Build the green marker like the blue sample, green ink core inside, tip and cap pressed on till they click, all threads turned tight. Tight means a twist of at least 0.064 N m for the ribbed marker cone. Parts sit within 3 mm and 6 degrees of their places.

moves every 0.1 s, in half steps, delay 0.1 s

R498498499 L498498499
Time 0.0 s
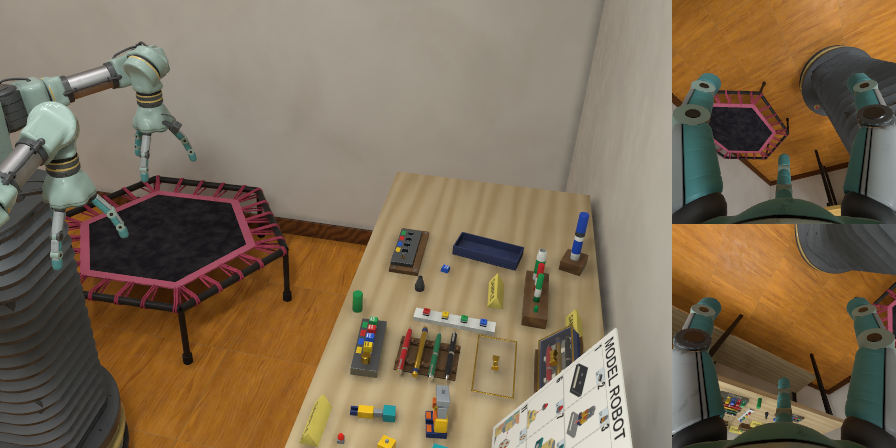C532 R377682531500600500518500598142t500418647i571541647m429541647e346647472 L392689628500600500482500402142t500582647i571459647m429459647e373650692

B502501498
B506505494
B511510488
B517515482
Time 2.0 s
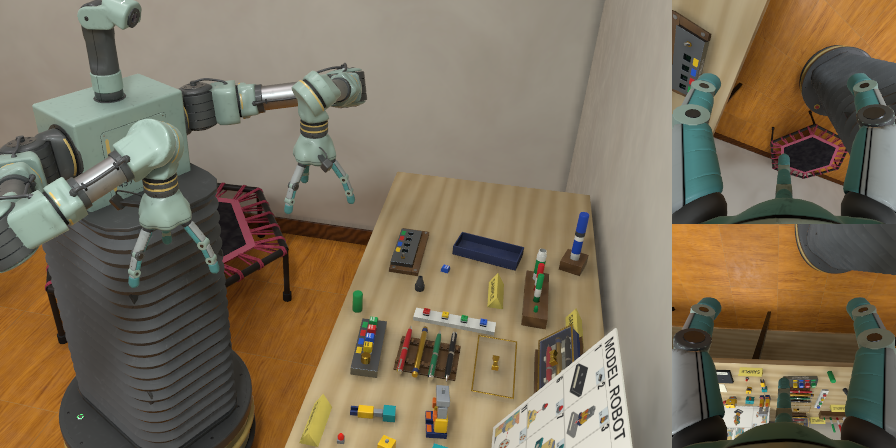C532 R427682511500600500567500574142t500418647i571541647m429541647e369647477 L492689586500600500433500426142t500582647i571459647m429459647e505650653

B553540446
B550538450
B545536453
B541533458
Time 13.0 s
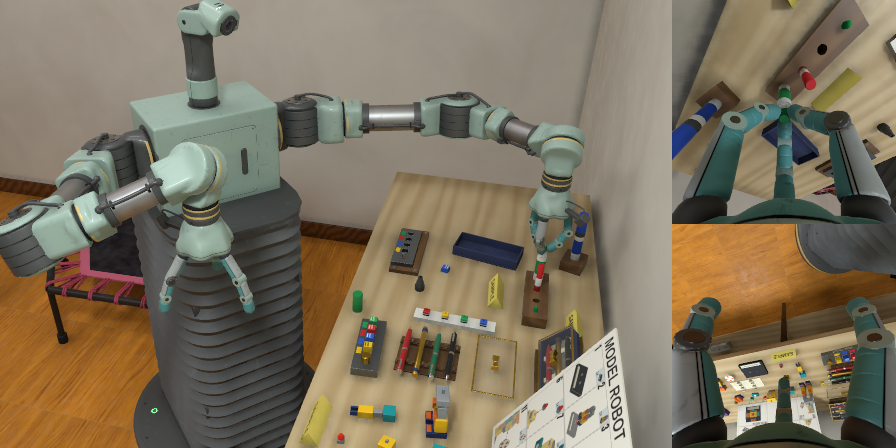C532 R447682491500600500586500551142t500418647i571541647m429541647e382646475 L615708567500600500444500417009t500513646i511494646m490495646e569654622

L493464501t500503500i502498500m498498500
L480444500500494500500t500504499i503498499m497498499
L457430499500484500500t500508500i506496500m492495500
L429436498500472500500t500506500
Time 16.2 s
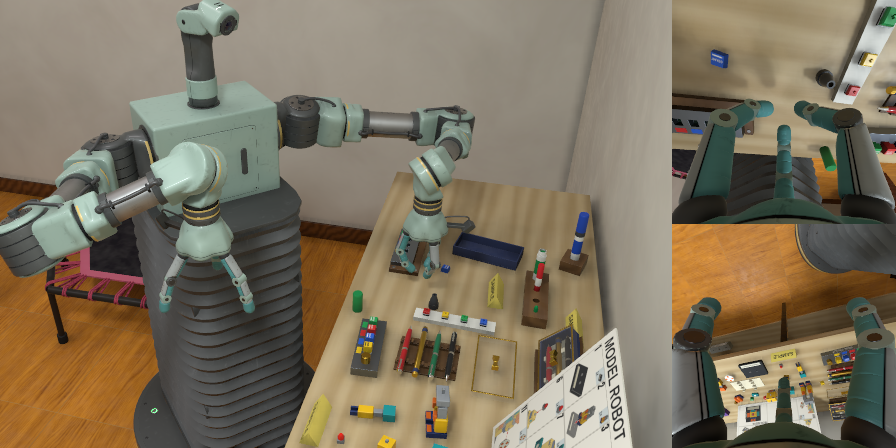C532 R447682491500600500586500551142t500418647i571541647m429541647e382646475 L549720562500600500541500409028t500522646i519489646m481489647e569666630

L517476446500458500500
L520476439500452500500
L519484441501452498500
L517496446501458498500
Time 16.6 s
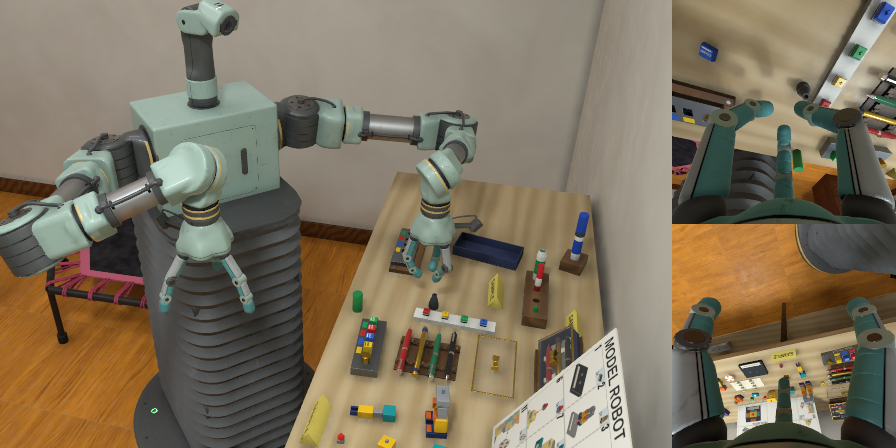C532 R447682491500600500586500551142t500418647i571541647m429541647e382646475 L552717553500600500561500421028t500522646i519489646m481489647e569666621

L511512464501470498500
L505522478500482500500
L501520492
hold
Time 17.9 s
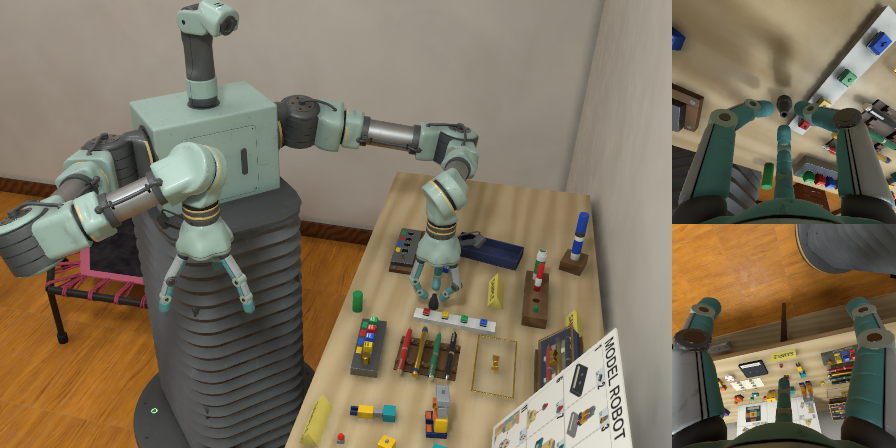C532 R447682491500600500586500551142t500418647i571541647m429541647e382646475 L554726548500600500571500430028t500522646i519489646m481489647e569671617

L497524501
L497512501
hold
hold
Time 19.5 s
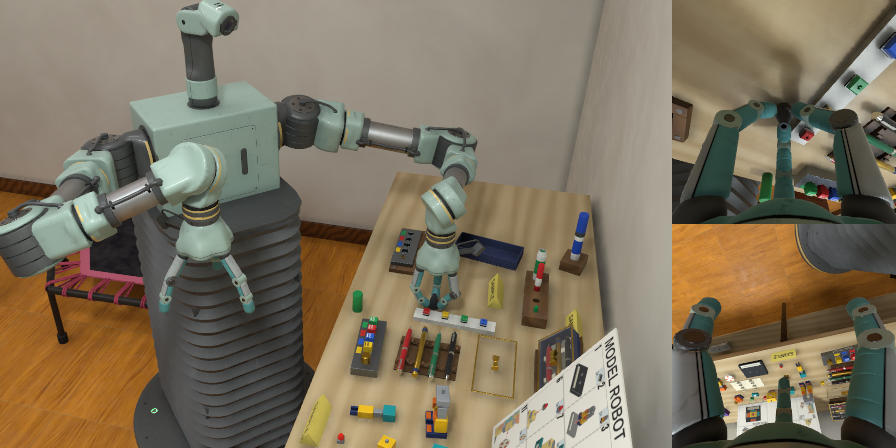C532 R447682491500600500586500551142t500418647i571541647m429541647e382646475 L554730548500600500572500430018t500518646i515491646m486492647e568674617

Lt500496500i496502500m505503500
Lt500499499i499501499m502501499
Lt500495497i494503496m507504496
L499494502t500494497i493504496m508504495
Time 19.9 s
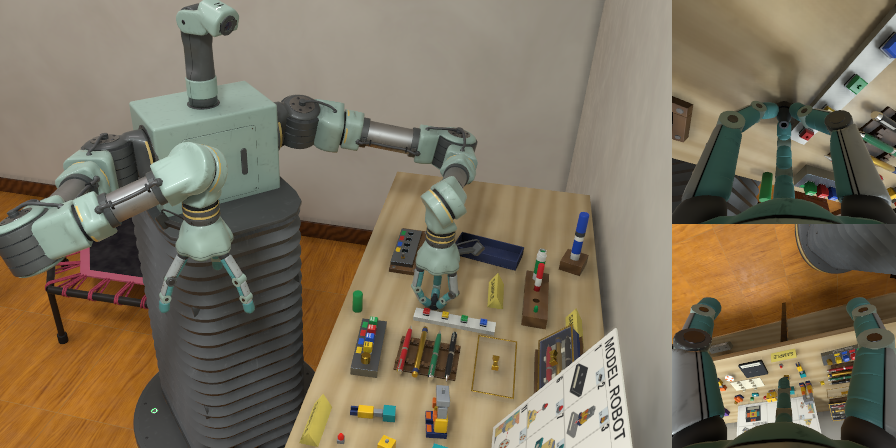C532 R447682491500600500586500551142t500418647i571541647m429541647e382646475 L554730548500600500571500430014t500516646i514492646m488493647e568674617

L497478501i493504497
L499454502500498500500t500494498i492504497m508504496
L504426502500492500500t500493497i491505495m509505495
L509408504500480500500t500492497i490505495m510506495
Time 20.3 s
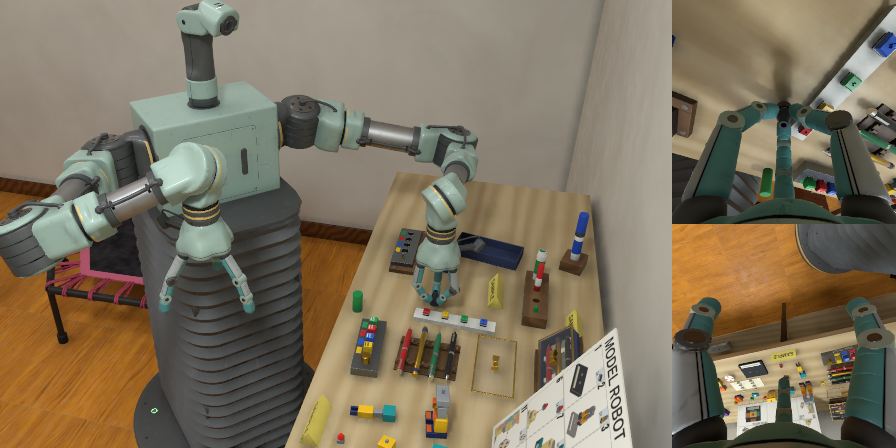C532 R447682491500600500586500551142t500418647i571541647m429541647e382646475 L555725548500600500572500431012t500515646i513493646m489493646e569671617

L522406510500460500500t500491496i489506494m511507494
L534416512500440500500i488506494m512507493
L549432517500416500500t500490495i487507493m513508492
L559444521500400500500
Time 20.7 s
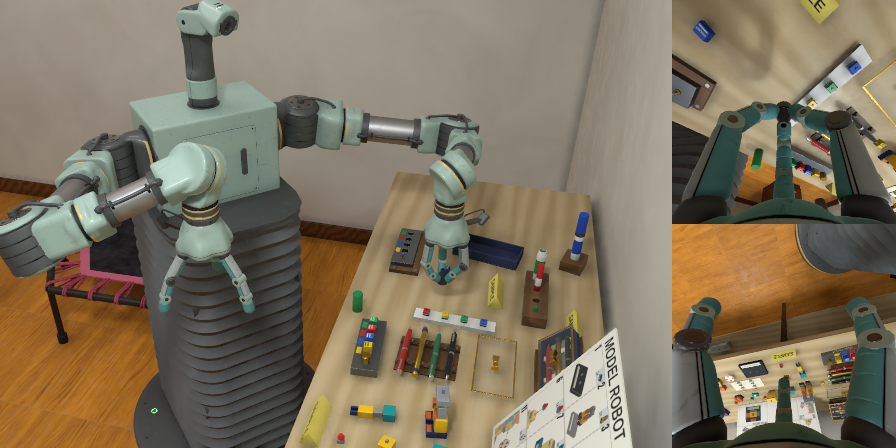C532 R447682491500600500586500551142t500418647i571541647m429541647e382646475 L559712550500600500589500453012t500514646i513493646m489494646e569665618

L568456525500386500500
L572462525500380500500
L574468525500376500500
L574468525500376500500
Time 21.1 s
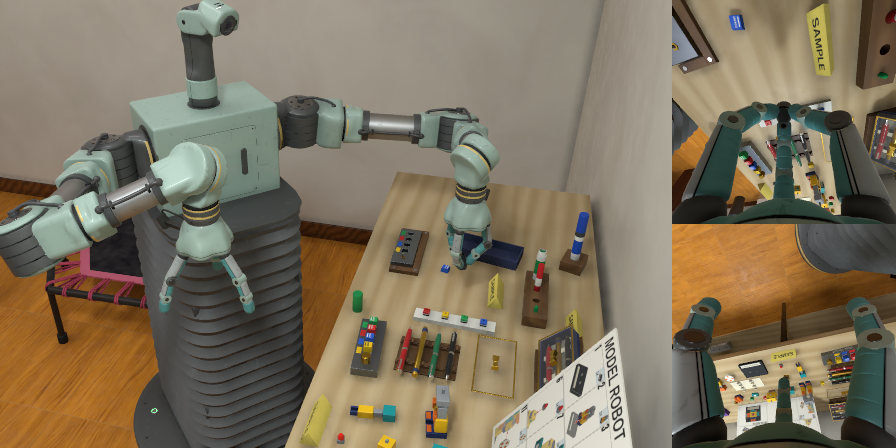C532 R447682491500600500586500551142t500418647i571541647m429541647e382646475 L571706553500600500599500516012t500514646i513493646m489494646e569664622

L574470525500376500500e501488509
L572470525500376500500e501476507
L572470525500374500500e502472501
L574468525501374498500e503472499
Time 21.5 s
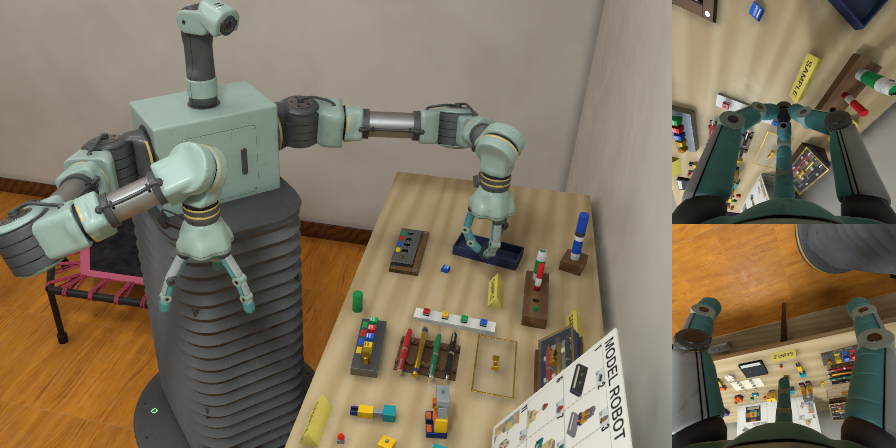C532 R447682491500600500586500551142t500418647i571541647m429541647e382646475 L583701557500600500566500575012t500514646i513493646m489494646e569661624

Re500502500 L574468525501374498500e500472496
L574468525501374498500e500474496
L574468525501374498500e498470490
L574468525500374500500e500468485
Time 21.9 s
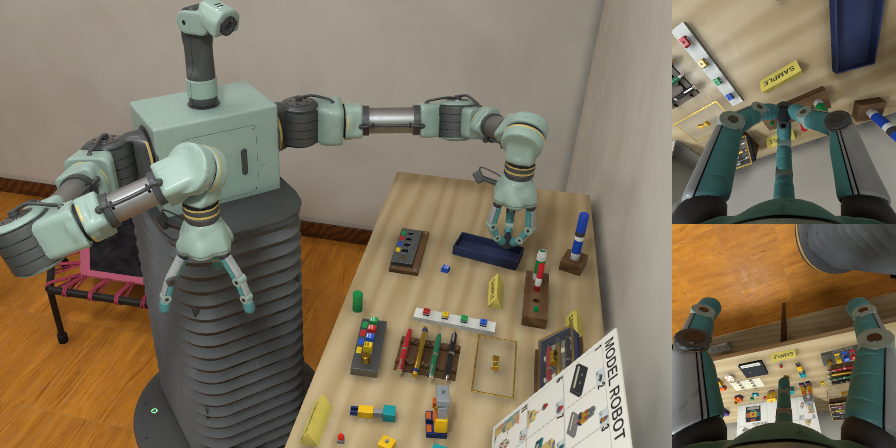C532 R447682491500600500586500551142t500418647i571541647m429541647e382646475 L594697560500600500511500599012t500514646i513493646m489494646e569657624

L572472525500378500500e498476480
L568476523499382497500e499484478
L562488522501392498500
L555500519501404498500
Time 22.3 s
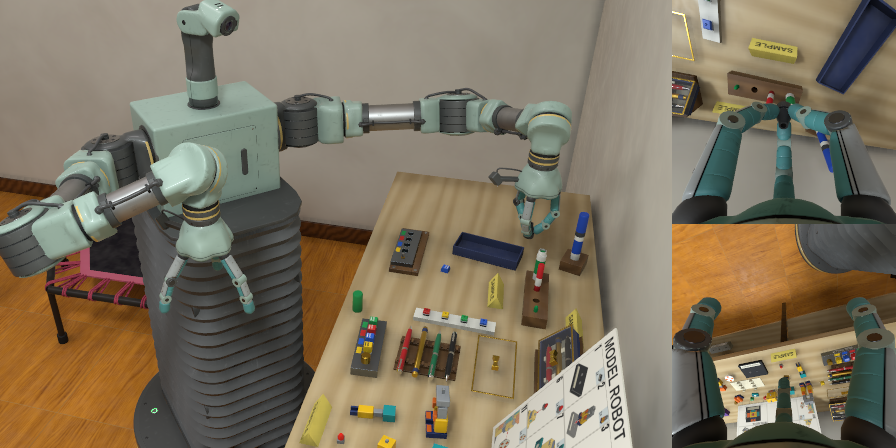C532 R447682491500600500586500551142t500418647i571541647m429541647e382646475 L607694565500600500441500581012t500514646i512493646m489494646e569653621

L545520517501422498500
L533538514501438498500
L520546509501460498500
L511546505498476499500
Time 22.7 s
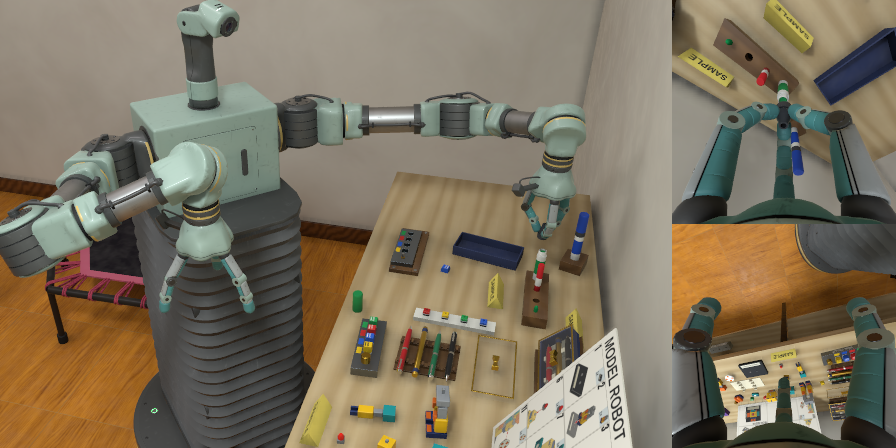C532 R447682491500600500586500551142t500418647i571541647m429541647e382646475 L614698567500600501415500552012t500514646i512493646m489494646e569656619

L504532502498490499500
hold
hold
L496498500500500500500i488508492m514507492
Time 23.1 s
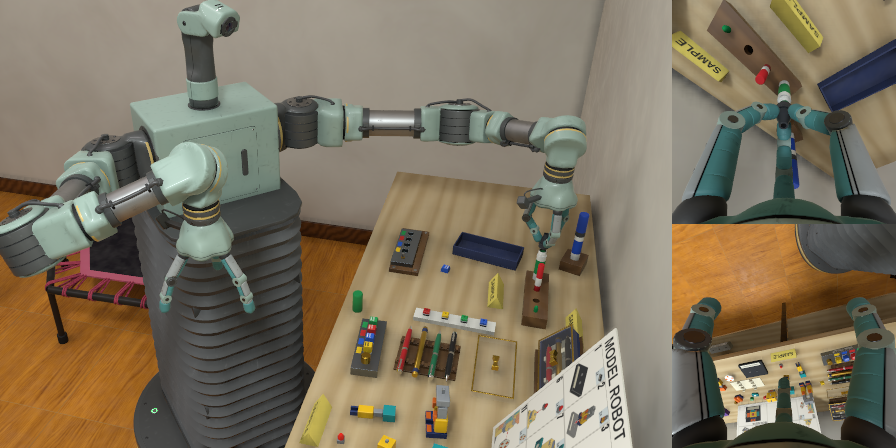C532 R447682491500600500586500551142t500418647i571541647m429541647e382646475 L615703567500600500413500548012t500514646i512493646m489494646e570658620

hold
hold
L497504501
L497512503i489507494
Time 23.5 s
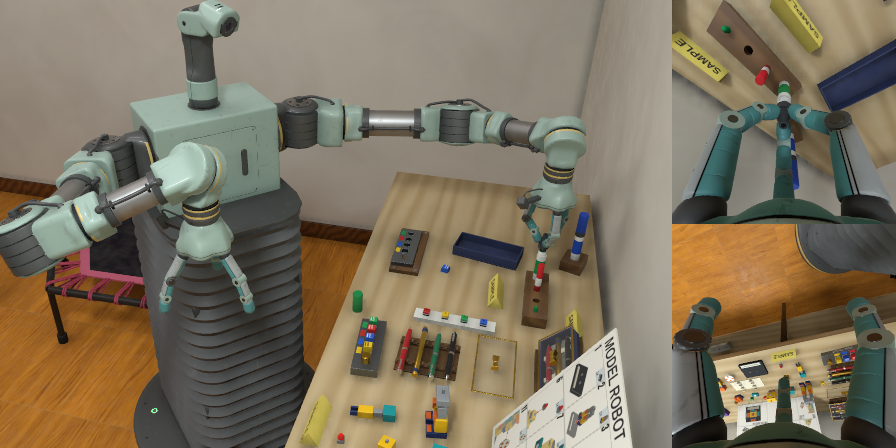C532 R447682491500600500586500551142t500418647i571541647m429541647e382646475 L615703567500600500413500548011t500514646i512494645m489493646e570658620

L497520503
L497524503
L496524500
L496526500502508501500i488506494m510507494
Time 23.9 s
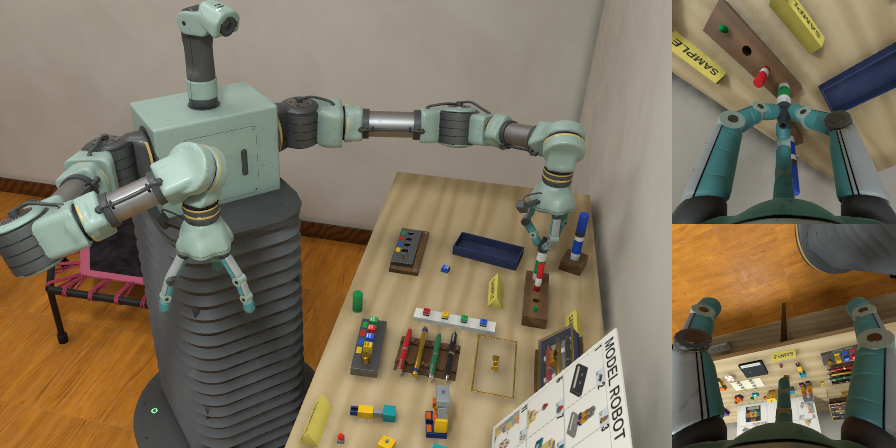C532 R447682491500600500586500551142t500418647i571541647m429541647e382646475 L615705567500600500412500548010t500514646i512494645m491494645e570660620

L497526501502546501500
L500526500504590502500m511507494
L499526502504628502500
L499524502504646502500
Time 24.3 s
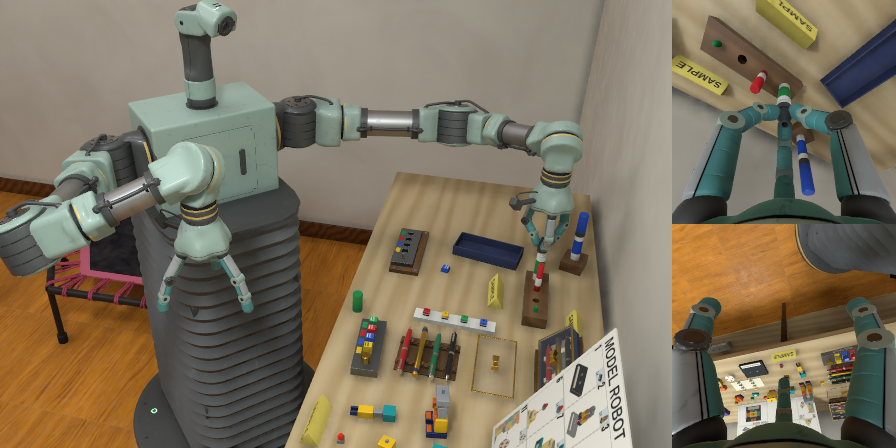C532 R446682491500600500586500551142t500418647i571541647m429541647e382646475 L614706567501600499429501570010t500515646i511494645m489495644e570660620

L498524504504652502500
L500522504503652503500
L498512504501652503500
L498512506502652501500
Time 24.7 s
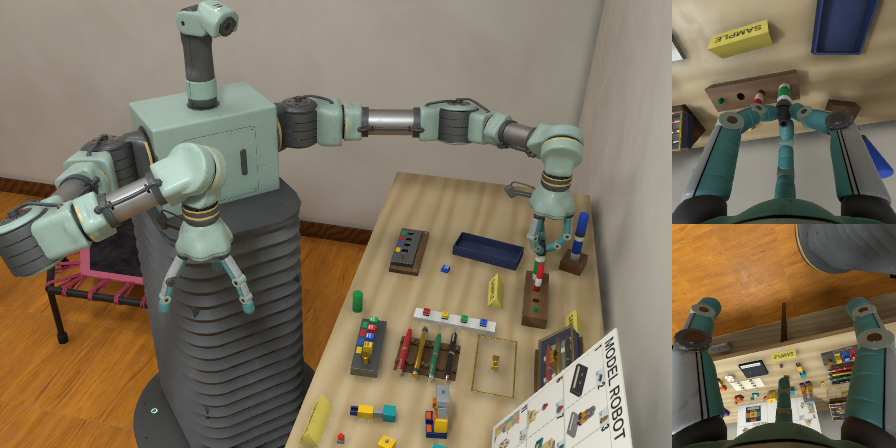C532 R447682491500600500586500551142t500418647i571541647m429541647e382646475 L614707566500600500502500600011t500515646i511491645m490498644e570658620

L498512504502652501500
L499512506502652501500
L500512504502652501500
L500512504500654500500
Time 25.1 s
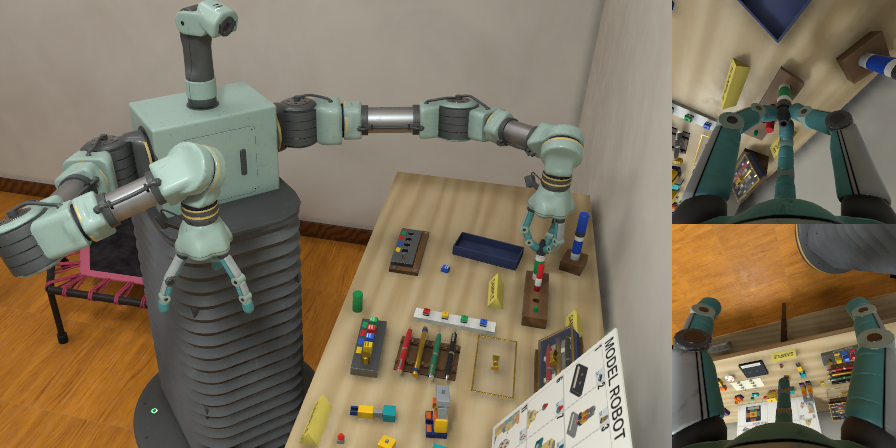C532 R446682491500600500586500551142t500418647i571541647m429541647e382646475 L614707566500600500581500558011t500515646i511491645m490498644e569655621

L500512504500654500500
L500512504500654500500
L500512504501652498500
L500512504501652498500
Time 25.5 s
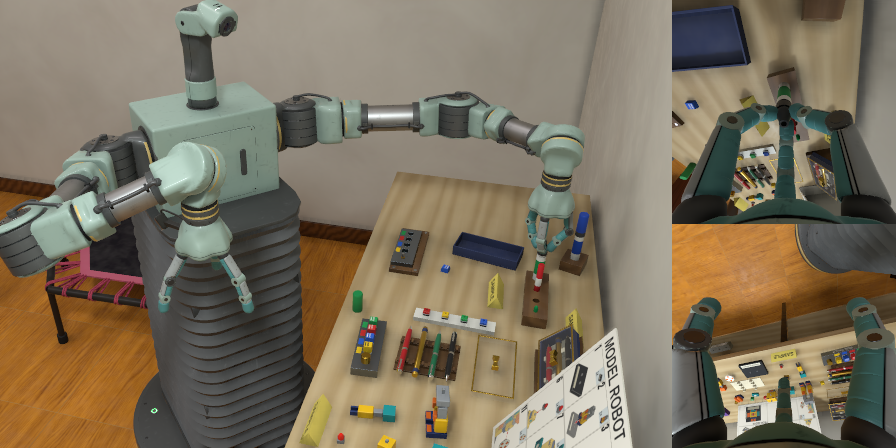C532 R446682491500600500586500551142t500418647i571541647m429541647e382646475 L614707566500600500598500479011t500515646i511491645m490498644e569654621

L500512504501652498500
L500512504502652501500
L500512504502652501500
L500512504502654501500
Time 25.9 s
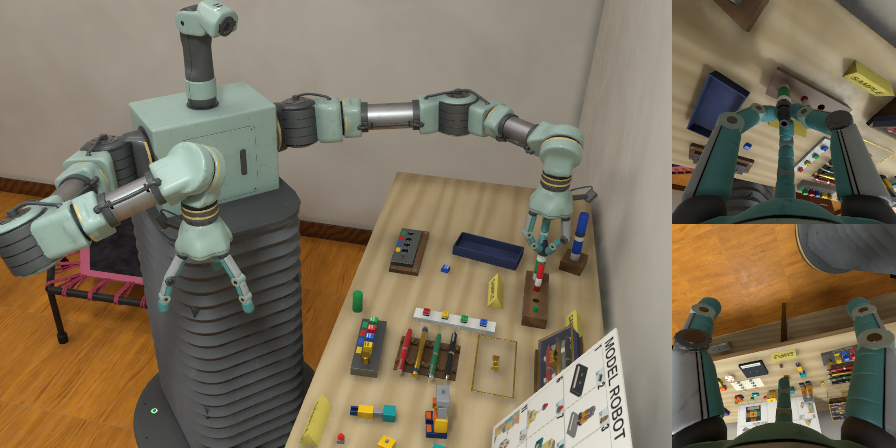C532 R446682491500600500586500551142t500418647i571541647m429541647e382646475 L614707567500600500559500419011t500515646i511491645m490498644e569652621

L500512504500654500500
L500512504500654500500
L500512504500652500500
L498512504502652501500
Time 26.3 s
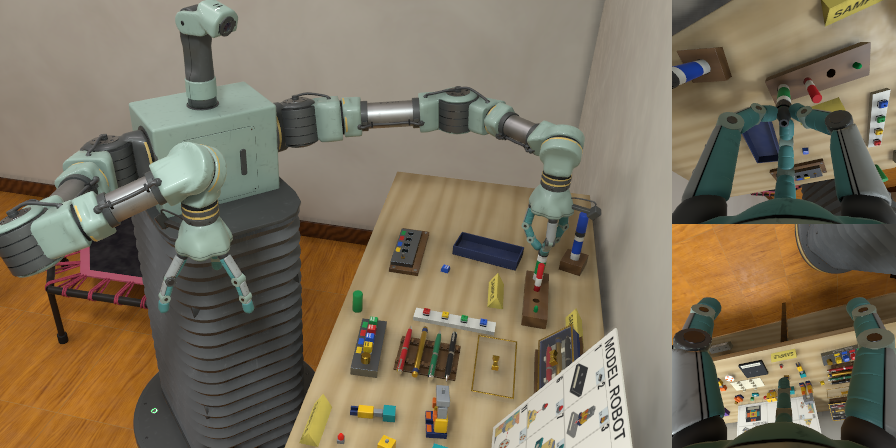C532 R446682491500600500586500551142t500418647i571541647m429541647e382646475 L614707567501600500480500402011t500515646i511491645m490498644e569651621

L499512502502652501500
L499512502501654503500
L499512502501654503500
L499512502501646503500
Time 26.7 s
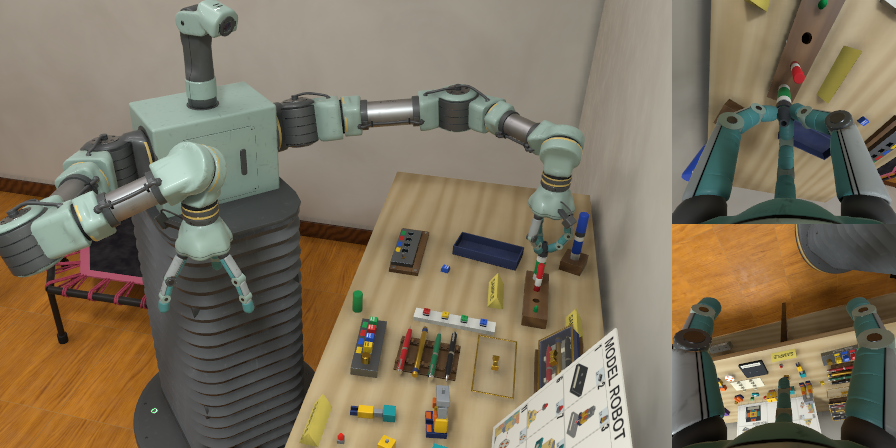C532 R446682491500600500586500551142t500418647i571541647m429541647e382646475 L614707567500600500414500448011t500515646i511490645m490498644e569649621

L499512502500606500500i489510493m513503494
L497512503500562500500
hold
hold
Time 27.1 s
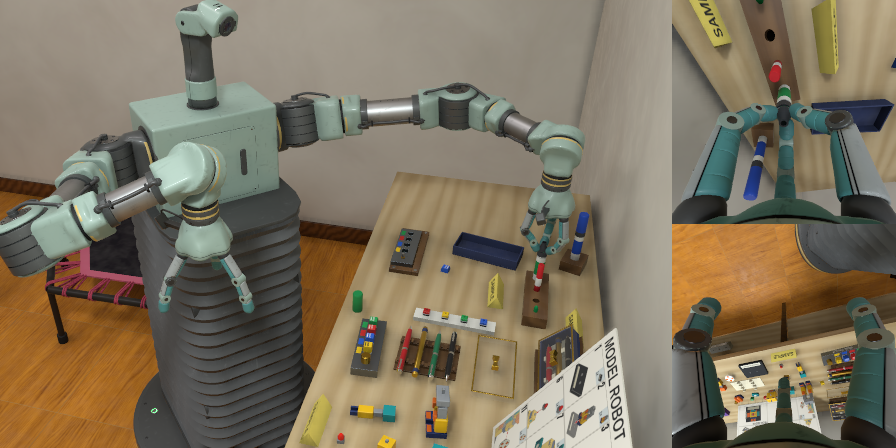C532 R447682491500600500586500551142t500418647i571541647m429541647e382646475 L614708567501600500400501501011t500515646i511491645m490498644e569648621

hold
hold
L499506502502484501500t500495497i494505497m507501497
L499500502502470501500t500499500i499500500m501500500
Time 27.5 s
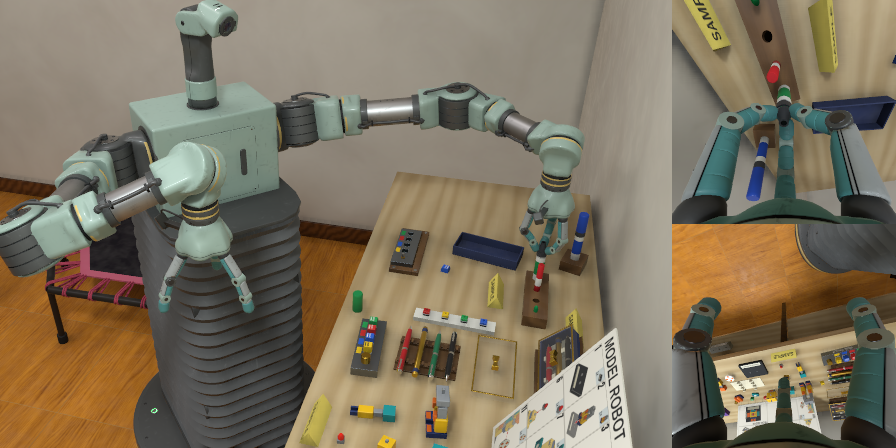C532 R446682491500600500586500551142t500418647i571541647m429541647e382646475 L614708567501600499400501503011t500515646i512491645m490498644e569648621

L499496502502460501500t500501500i501499500m499499500
L499494502500454500500t500503500i502498500m497499500
L497492503500428500500t500504500i503498500m497498500
L497494503500396500500t500504500i503498500m497499500
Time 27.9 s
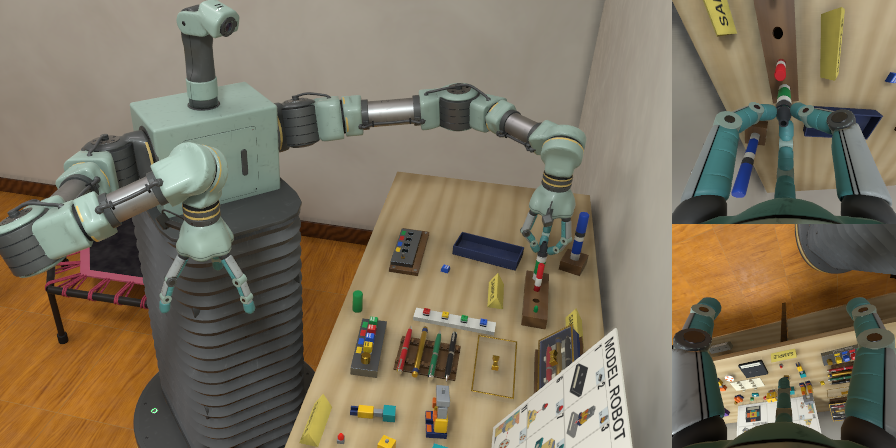C532 R447682491500600500586500551142t500418647i571541647m429541647e382646475 L615707567500600500403500477017t500518646i514489646m488496644e569648621

L495494502500370500500i502499500m496498501
L496494500500358500500i502500500m496496501
L496496500500354500500i502501501m496495502
L497496501500354500500i502501501
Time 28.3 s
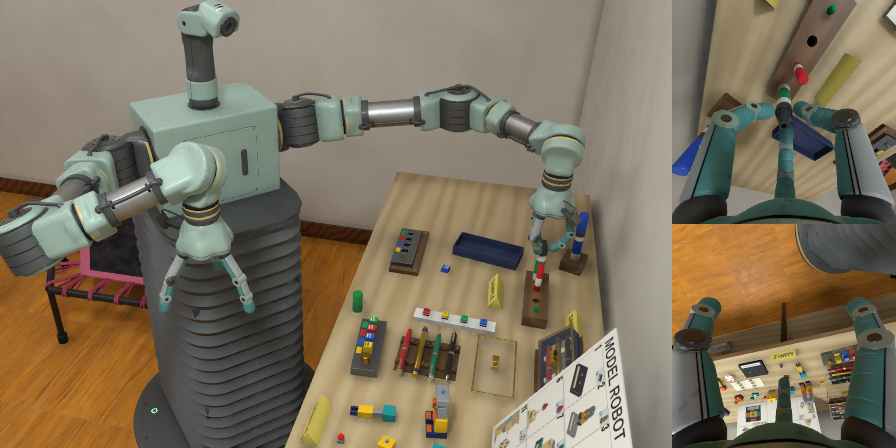C532 R447682491500600500586500551142t500418647i571541647m429541647e382646475 L614707567500600500443500418023t500521646i517489646m483493645e569649621

L497496501501352498500m498497501
L497496501501352498500t500501500
L497496501501352498500
L497496501500352500500
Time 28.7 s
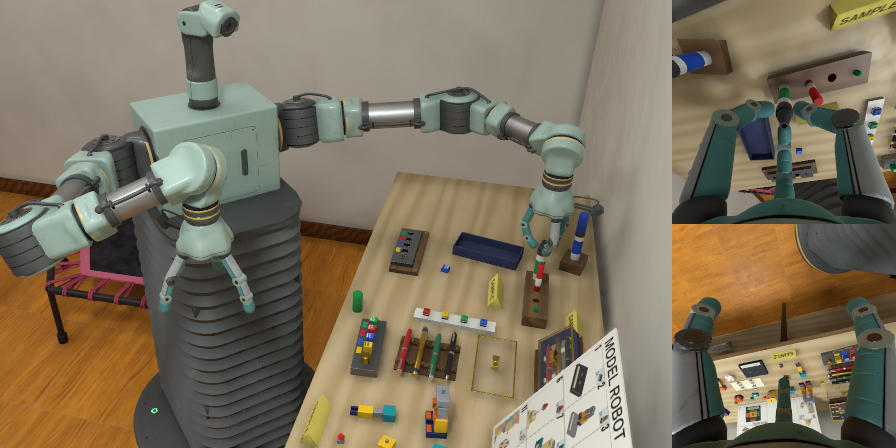C532 R447682491500600500586500551142t500418647i571541647m429541647e382646475 L615707567500600500510500401026t500521646i518489647m482490646e569651621

L497496501500352500500
L497498501500352500500
L497496501501352498500
L495498502501352498500
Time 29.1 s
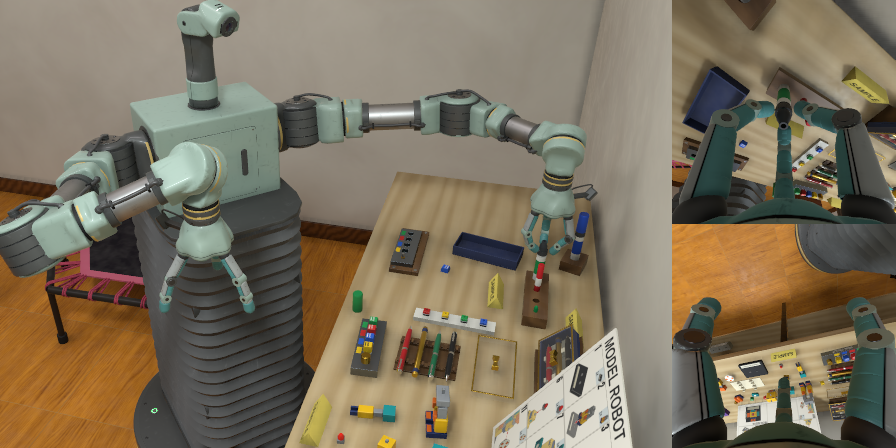C532 R447682491500600500586500551142t500418647i571541647m429541647e382646475 L615707567499600500585501447027t500522646i518489647m481490646e569653621

L497496501501352498500i501500500
L495498502500352500500
L497496501500352500500
L497496501500352500500
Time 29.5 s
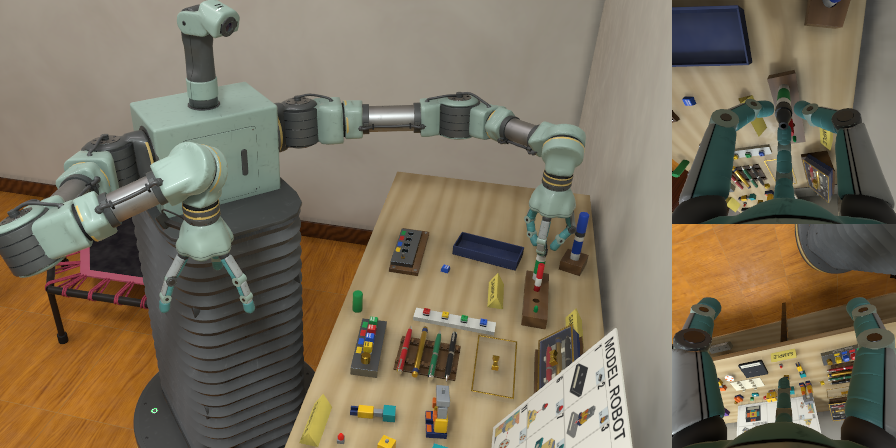C532 R447682491500600500586500551142t500418647i571541647m429541647e382646475 L615707567500600500599500515027t500522646i519489647m481490646e569654621

L497496501501352498500
L496496500501352498500
L496496500501352498500
L496496500500352500500
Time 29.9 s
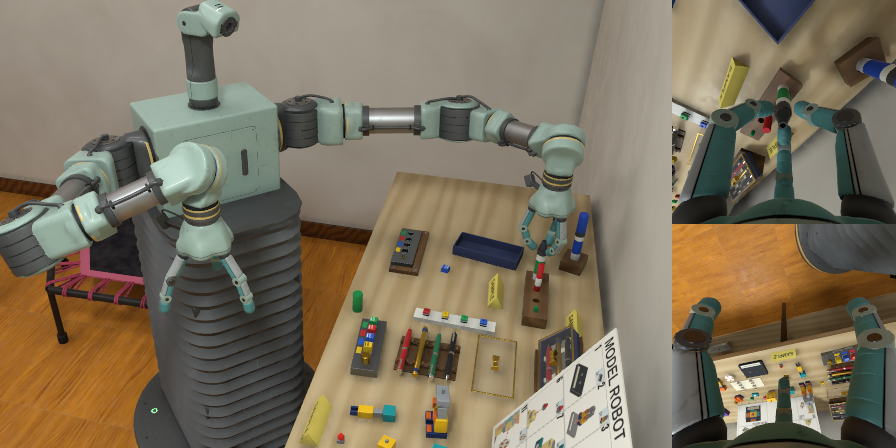C532 R447682491500600500586500551142t500418647i571541647m429541647e382646475 L614707567500600500548500588027t500522646i519489647m481490646e570657621

L497498501500354500500
L497498501500352500500
L497498501500352500500
L497496501501352498500
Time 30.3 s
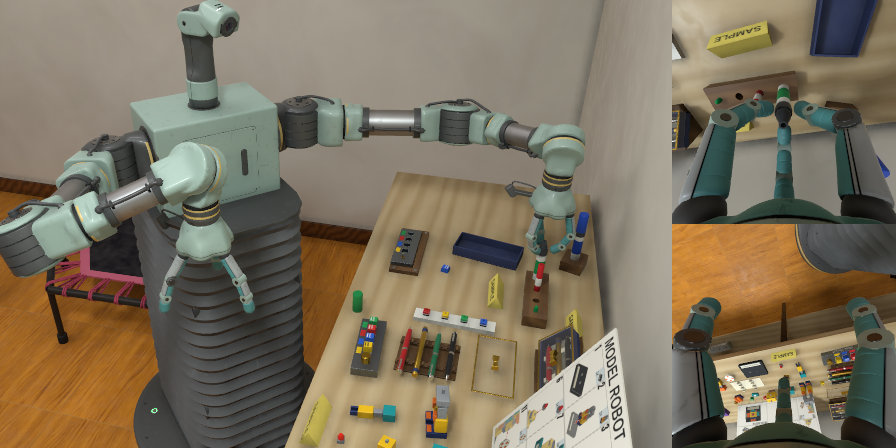C532 R447682491500600500586500551142t500418647i571541647m429541647e382646475 L615707567500600500470499595027t500522646i519489647m481490646e570659620

L497496501501352498500
L496496500501360498500
L496496500498398499500
L496496500498442499500
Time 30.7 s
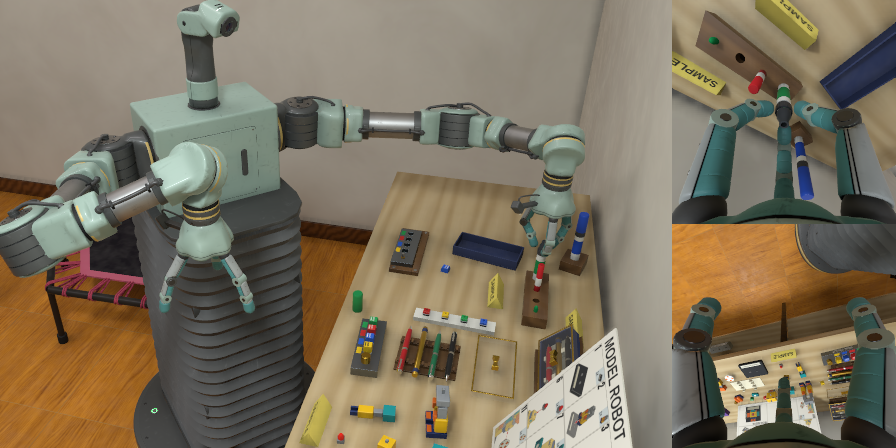C532 R447682491500600500586500551142t500418647i571541647m429541647e382646475 L614707567500600501413500549027t500522646i519489647m481490646e570661620

L497496501
hold
hold
hold
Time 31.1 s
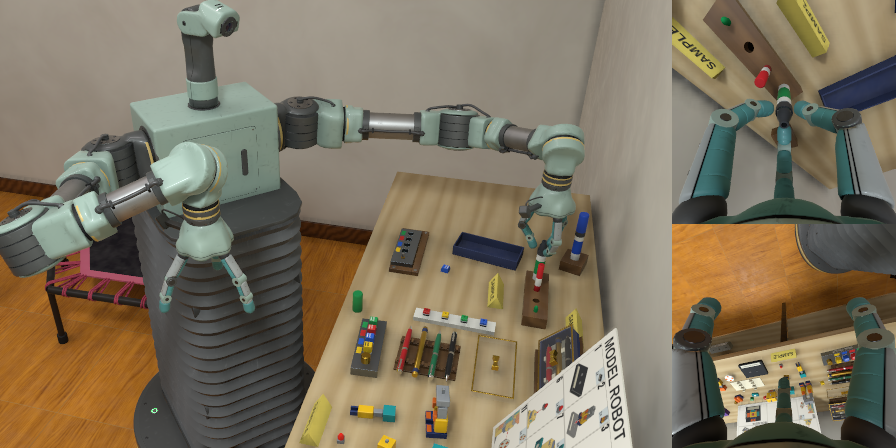C532 R447682491500600500586500551142t500418647i571541647m429541647e382646475 L615707567500600500408500540027t500522646i519489647m481490646e570661620

Lt500495500i496503500m504502500
hold
Lt500495500i496503500m504502500
Lt500495500i495502500m504502500
Lt500495500i495502500m504502500
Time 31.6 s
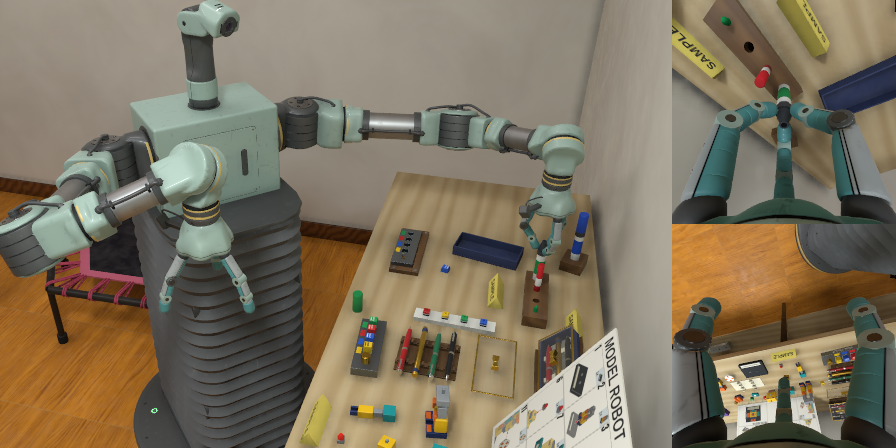C532 R447682491500600500586500551142t500418647i571541647m429541647e382646475 L615707567500600500408500540018t500516646i515492647m485492646e570661620

Lt500495500i495502500m504502500
L497504501t500498499i496503498m504502498
L497510501t500494496i491506494m509505494
L497516501500510500500t500491494i486508491m513508491
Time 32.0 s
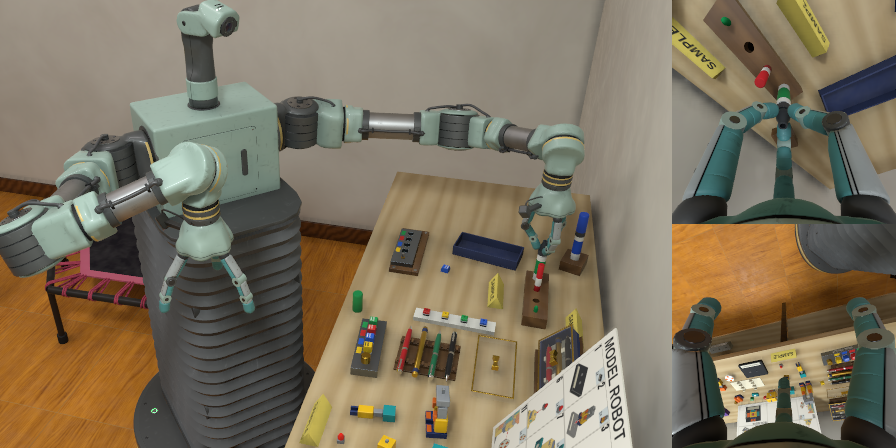C532 R447682491500600500586500551142t500418647i571541647m429541647e382646475 L615707567500600500408500540014t500514647i513493647m487493647e570661620

L497520501500526500500t500490495
L497520501502562501500m511506494
L497518503502598501500i489507494
L499518502502624501500i489507494m512505495
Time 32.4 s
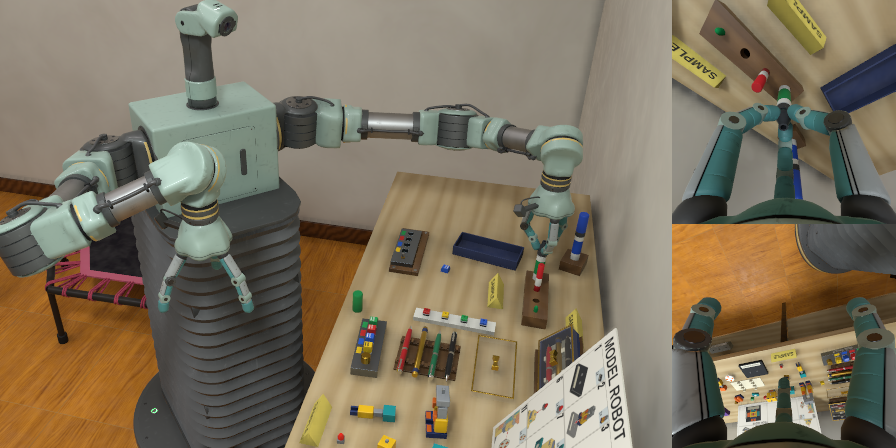C532 R446682491500600500586500551142t500418647i571541647m429541647e382646475 L614708567501600499422501562010t500513646i510493645m488495645e570661620

L501518503502638501500
L500518504502642501500
L498518504504642502500
L498518504504642502500
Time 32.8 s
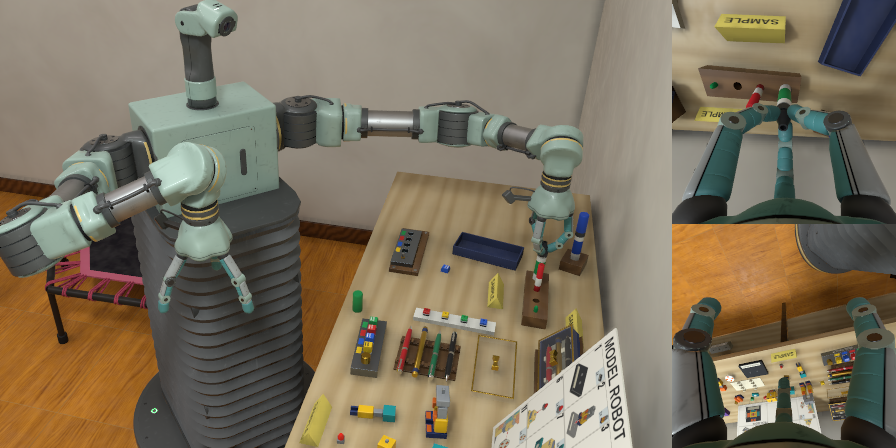C532 R446682491500600500586500551142t500418647i571541647m429541647e382646475 L614708566501600499476501597010t500513646i510493645m487495645e570660620

L500518504504642502500
L500518504502642501500
L499518506502642501500
L499518506502642501500
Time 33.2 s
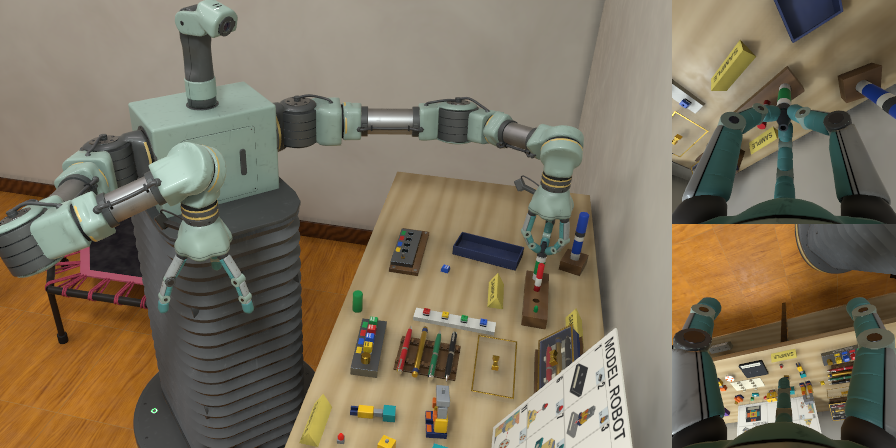C532 R446682491500600500586500551142t500418647i571541647m429541647e382646475 L614708566500600499558500581010t500513646i510493645m487495645e570657621

L499518506502644501500
L500518504503644499500
L500518504503642499500
L500518504503642499500
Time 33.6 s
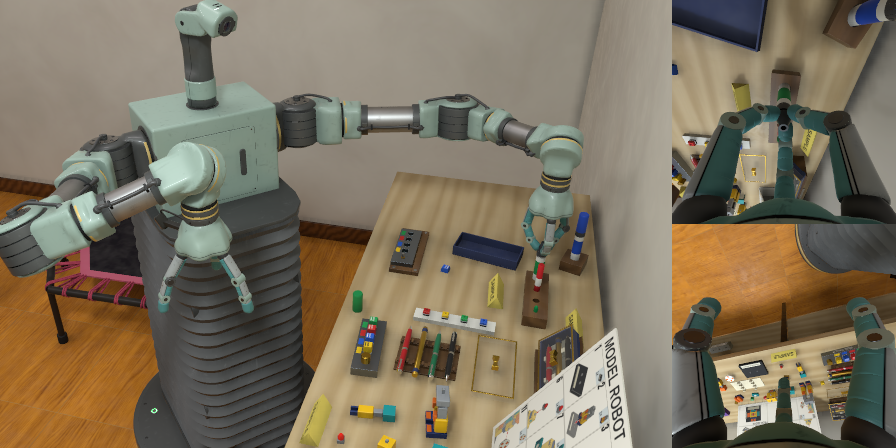C532 R446682491500600500586500551142t500418647i571541647m429541647e382646475 L614708566500600499599500517010t500513646i510493645m487495645e569655621

L502518505503642499500
L502518505502642501500
L502518505502642501500
L500518504502642501500
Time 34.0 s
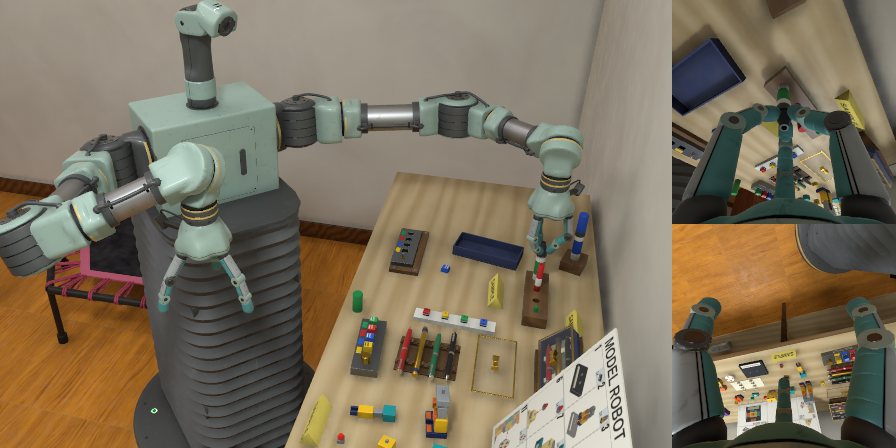C532 R446682491500600500586500551142t500418647i571541647m429541647e382646475 L614708566500600499588500452010t500513646i510493645m487495645e569654621

L500518504503644499500
L500518504503644499500
L500518504503644499500
L500518504502642501500
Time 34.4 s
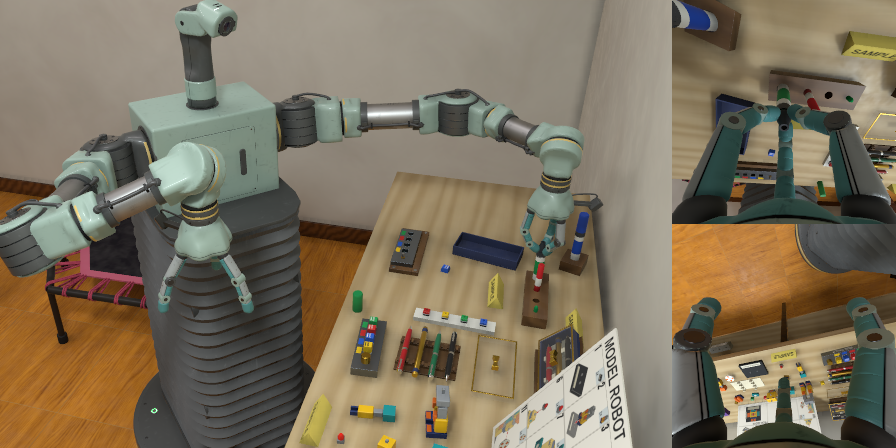C532 R446682491500600500586500551142t500418647i571541647m429541647e382646475 L614708566500600500519500402010t500513646i510493645m487495645e569652621

L502518505500642500500
L502518505500642500500
L500518504500642500500
L500518504502642501500
